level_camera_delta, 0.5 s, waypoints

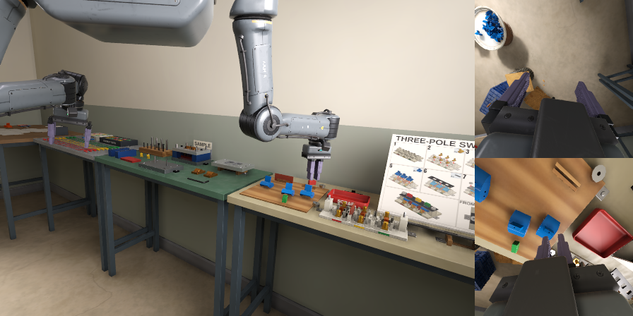R 306 251 915, 0 100 0, 98 0 20, 18. L -591 156 872, -21 97 10, 90 15 41, 94. Base. Camera 334, 1 21 98, 100 -5 0

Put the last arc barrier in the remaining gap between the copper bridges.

R437502637500431500500 L500500500 B500500500
